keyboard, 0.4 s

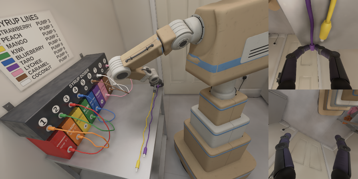R 696 324 955, 0 100 0, -97 0 -25, 126, tips 0 -74 146, 0 74 147. L 63 593 829, 15 80 58, -97 0 25, 9, tips 0 10 145, 0 -16 146. Base. Camera 609, -13 57 81, 98 22 0

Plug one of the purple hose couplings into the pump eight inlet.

L> r9 x9 thumb 0 9 5 index 0 -12 7
